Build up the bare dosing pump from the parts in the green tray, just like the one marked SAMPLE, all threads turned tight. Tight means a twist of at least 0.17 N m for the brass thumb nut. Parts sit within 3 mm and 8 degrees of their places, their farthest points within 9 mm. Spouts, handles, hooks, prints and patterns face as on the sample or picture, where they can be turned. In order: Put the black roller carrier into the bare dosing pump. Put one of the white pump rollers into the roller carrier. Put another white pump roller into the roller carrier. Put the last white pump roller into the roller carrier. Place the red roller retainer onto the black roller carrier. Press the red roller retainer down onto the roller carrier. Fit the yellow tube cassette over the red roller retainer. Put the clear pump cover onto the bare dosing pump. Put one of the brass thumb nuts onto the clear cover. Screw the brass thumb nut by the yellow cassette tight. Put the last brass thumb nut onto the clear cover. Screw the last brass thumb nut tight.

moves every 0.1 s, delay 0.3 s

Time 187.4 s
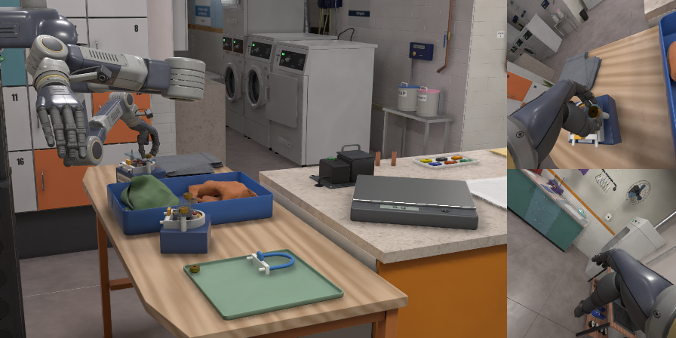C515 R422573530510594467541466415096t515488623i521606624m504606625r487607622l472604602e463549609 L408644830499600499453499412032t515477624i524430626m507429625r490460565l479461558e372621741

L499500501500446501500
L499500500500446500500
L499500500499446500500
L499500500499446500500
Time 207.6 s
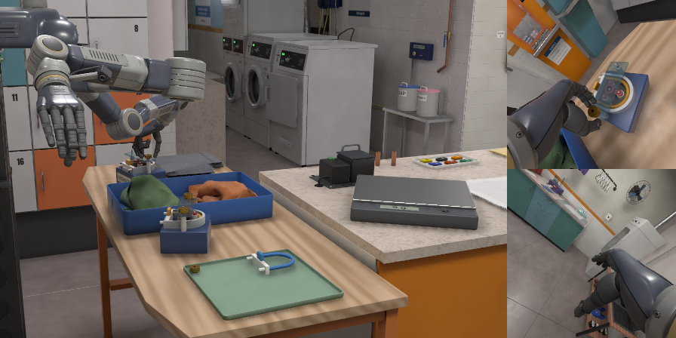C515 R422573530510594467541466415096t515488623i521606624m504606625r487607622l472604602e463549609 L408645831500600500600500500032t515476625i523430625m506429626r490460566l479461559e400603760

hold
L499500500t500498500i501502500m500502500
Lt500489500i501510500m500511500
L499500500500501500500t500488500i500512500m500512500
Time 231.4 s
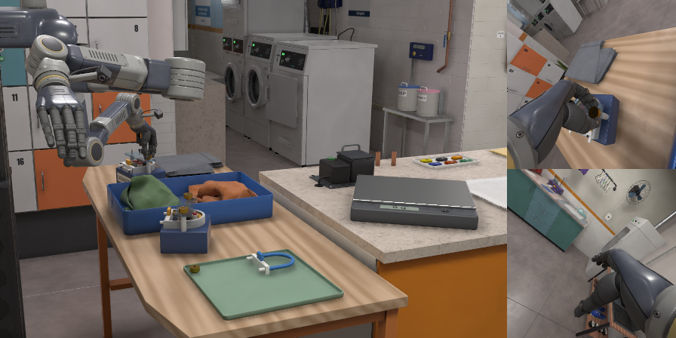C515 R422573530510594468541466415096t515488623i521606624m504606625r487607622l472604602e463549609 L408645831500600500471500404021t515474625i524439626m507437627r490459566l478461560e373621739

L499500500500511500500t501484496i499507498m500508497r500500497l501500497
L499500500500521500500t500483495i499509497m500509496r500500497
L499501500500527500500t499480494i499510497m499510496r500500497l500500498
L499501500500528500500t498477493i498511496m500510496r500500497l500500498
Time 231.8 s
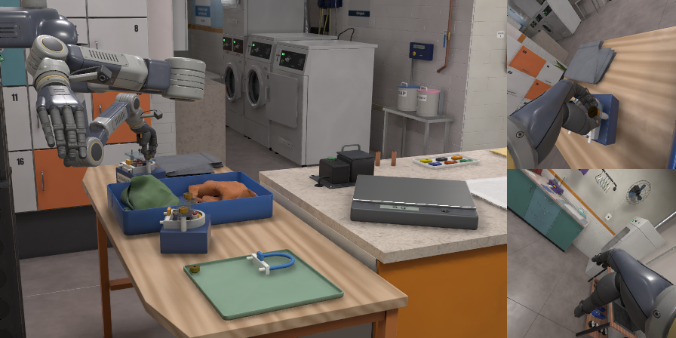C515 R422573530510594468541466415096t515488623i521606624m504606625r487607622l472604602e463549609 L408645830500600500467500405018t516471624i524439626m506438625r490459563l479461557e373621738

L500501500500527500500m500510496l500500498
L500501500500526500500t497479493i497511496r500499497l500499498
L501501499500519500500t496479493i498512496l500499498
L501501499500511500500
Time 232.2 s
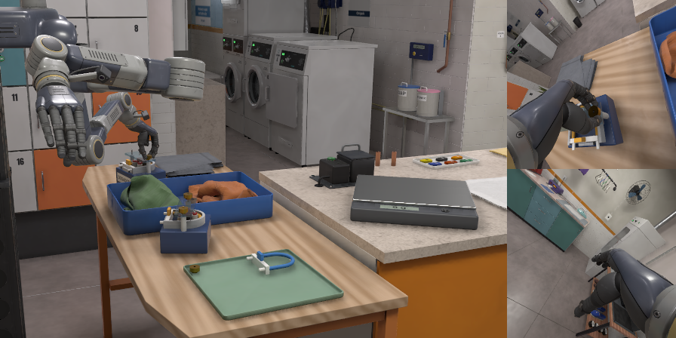C515 R422573530510594468541466415096t515488623i521606624m504606625r487607622l472604602e463549609 L408645831500600500434500425017t518471624i524438626m506439625r490460559l479460554e373620742

L501500498499506500500t493479493m501506498r499499499l500499499
hold
L501500498500501500500t491479492r500499499l500499499
hold
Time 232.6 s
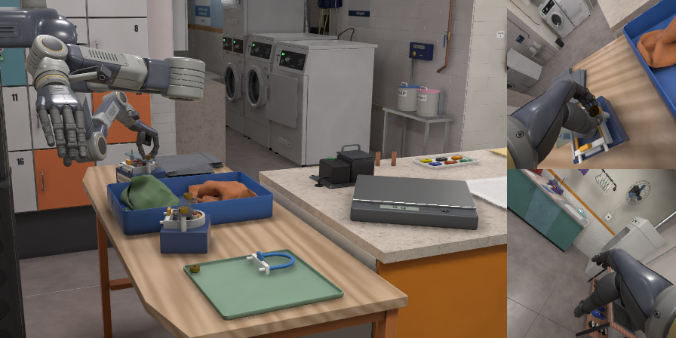C515 R422573530510594467541466415096t515488623i521606624m504606625r487607622l472604602e463549609 L407645831500600500419500442016t521471624i524438626m505441624r490459557l479459552e375619747

L501500498500502500500t491477492m500506497r500499499
L501501498500507500500i497513496
L501501498500513500500t491477492
L501500498499515500500t491477491m501506497
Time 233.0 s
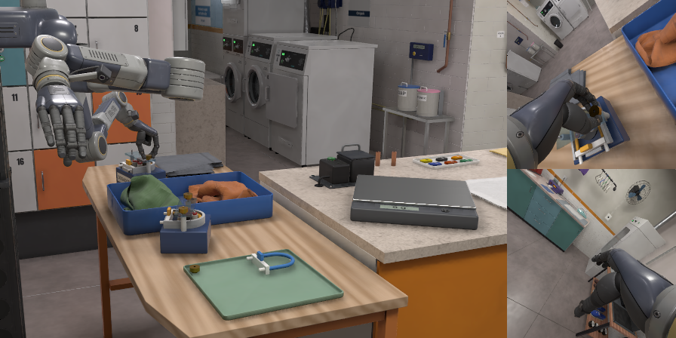C515 R422573530510594467541466415096t515488623i521606624m504606625r487607622l472604602e463549609 L407645831500600500418500443016t520471624i525438626m506441625r490458556l478458551e375619747

L502500498499513500500
hold
L501500498500503500500t490477491i498514495
hold
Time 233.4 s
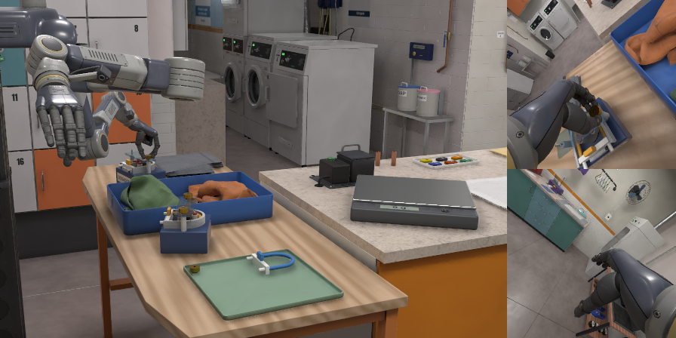C515 R422573530510594467541466415096t515488623i521606624m504606625r487607622l472604602e463549609 L408645831500600500410500457016t519471624i524437626m505441624r490457556l478458551e376618750

Lt489477491
L501500498500503501500
L501500498500512501500
L501500498499521500500
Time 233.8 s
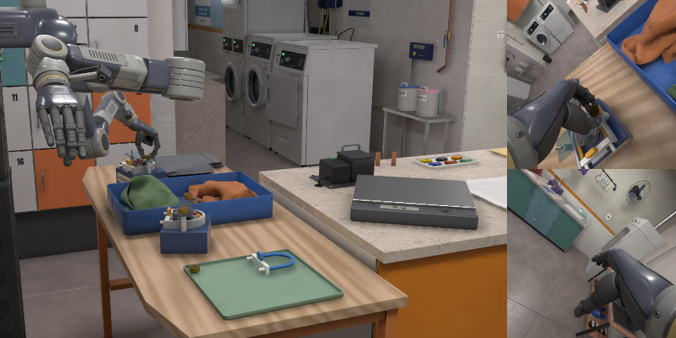C515 R422573530510594467541466415096t515488623i521606624m504606625r487607622l472604602e463549609 L408645831500600500408500460017t518471624i524438626m505441624r490457556l478458551e376618752

L501500498499523500500
L501500497500520500500t490476491m501505498
L501500495500512500500t503480494i497516494m501504499
L499500494499505501500t514486496i497514495m500507497
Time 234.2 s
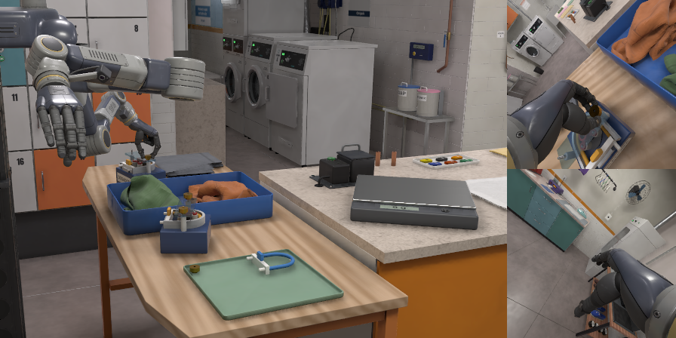C515 R422573530510594467541466415096t515488623i521606624m504606625r487607622l472604602e463549609 L408645831500600500402500479014t510469623i524437626m505442624r490457556l478458551e376616756

Lt513493499i498512496
Lt512495499m499507497
Lt511495500i499511497m499507497
Lt511497500m499507497
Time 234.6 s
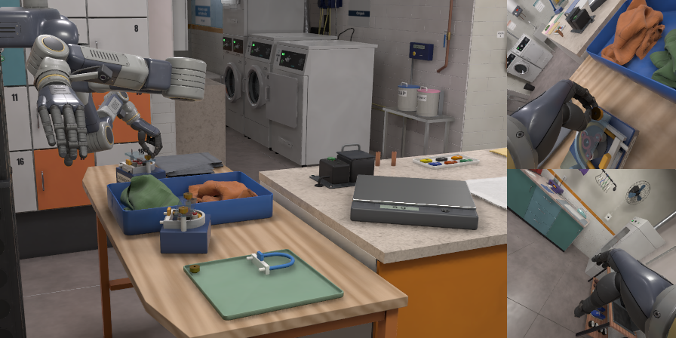C515 R422573530510594467541466415096t515488623i521606624m504606625r487607622l472604602e463549609 L409646831500600501400500494000t505451617i523443624m507446623r490457556l478458551e377614760

L496501496t510499501i498509497m499506497r500500501l500500501
L496502496499499501500t508510504i499500499m500498499r500502503
L496501497t506521506i500491500m500489500r500502505l501502504
L496501497499499501500t505525506i501488500m500487500r500502508l501503507
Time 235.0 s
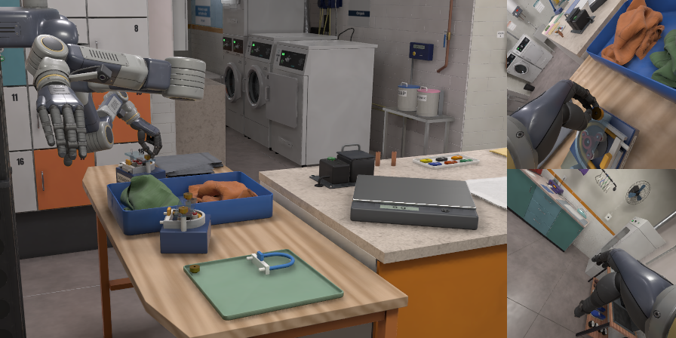C515 R422573530510594467541466415096t515488623i521606624m504606625r487607622l472604602e463549609 L409645832501600501400501494000t506451618i524443625m506444625r490457556l478458551e377614761

L495501497499498501500t508528506i500488500
L496502497t511527506i500494500r500500504
L497503498499497501500t514523504i499498500r500500502l500500502
L499501499500496501500t507507501
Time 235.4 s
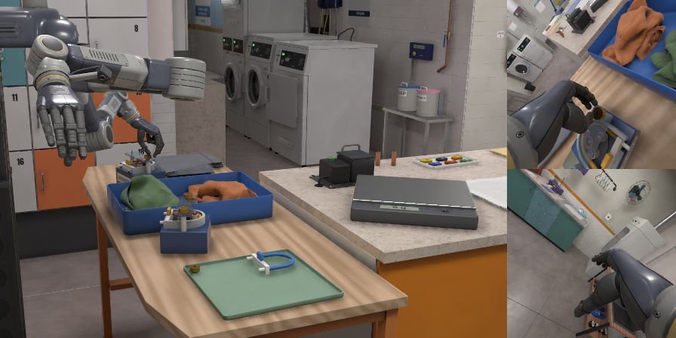C515 R422573530510594467541466415096t515488623i521606624m504606625r487607622l472604602e463549609 L409644832501600501400501494012t506460619i524433625m506433625r490460563l479461557e377614761

L499500499500491500500t500496500
L499500499500484500500t496492499
L499501498500474500500t497493500
L499501498500462500500
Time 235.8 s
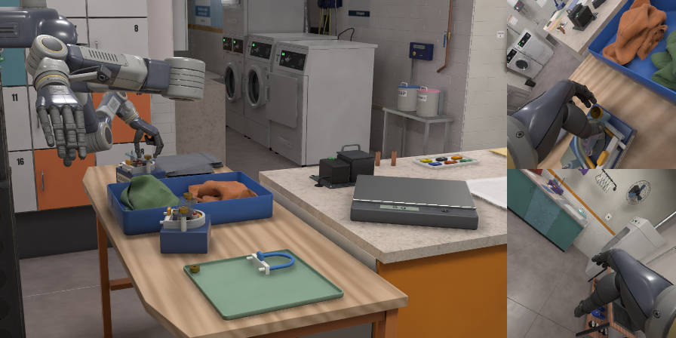C515 R422573530510594467541466415096t515488623i521606624m504606625r487607622l472604602e463549609 L408645831499600500401499488041t519485625i524429625m506430625r490460566l478461559e377614760

L499500499500456500500
L500499499500454500500
L500500500500458500500
L499500501501465499500
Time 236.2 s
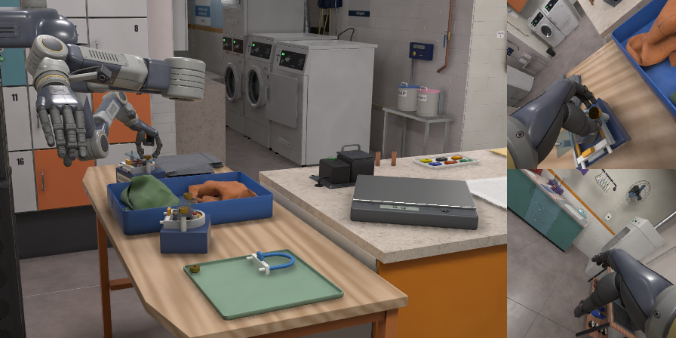C515 R422573530510594467541466415096t515488623i521606624m504606625r487607622l472604602e463549609 L408645830499600500416499446033t516477625i523429625m506430625r490460566l478461559e376618750

L499499501501476499500
hold
hold
hold
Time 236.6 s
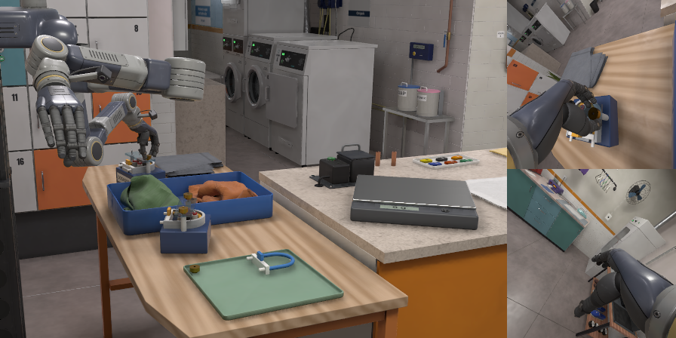C515 R422573530510594468541466415096t515488623i521606624m504606625r487607622l472604602e463549609 L408645831500600500459500409032t516477625i523429625m506430625r490460566l478461559e373621740

L499500499499500500500t499491500i500508500m500508500
Lt499487500i500512500m500512500
L498500499t500491500i500509500m500508500
Lt501495498i500498499m500498499
L498501500t501488495i499499498m500502496r500500497l501499498
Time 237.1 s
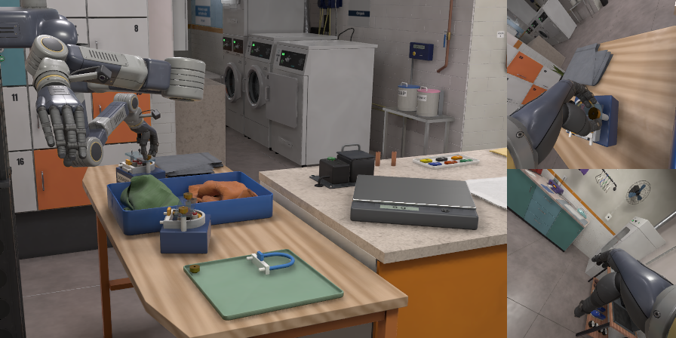C515 R422573530510594468541466415096t515488623i521606624m504606625r487607622l472604602e463549609 L408645830500600500463500407029t515475625i523431625m506432625r490460566l478461559e373621739

Lt502481492i499504497m500507495
Lr500500497l501500497
L499500501500503500500t501481494i499507498m500510497r500500497l500500498
L499500502500514500500r500500497l500500498
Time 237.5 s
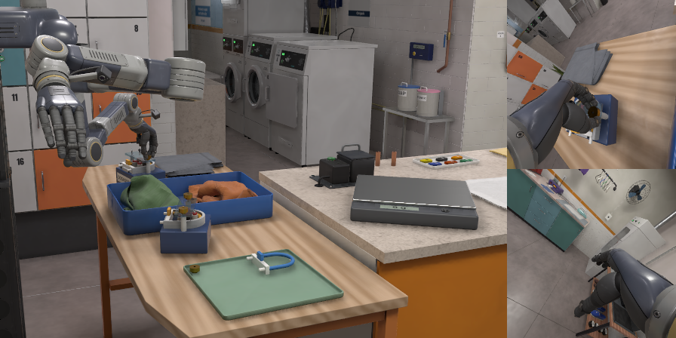C515 R422573530510594468541466415096t515488623i521606624m504606625r487607622l472604602e463549609 L408645830500600499463499407020t516471625i523436625m506435625r490460565l479461559e373621739

L499500502500525500500r500500497l500500498
L499500501500530500500t499481494r500500497l501499498
L500501501500530499500t497481494l501499498
L500500501500521499500t494482494i500508498m500507497r500499498l500499498
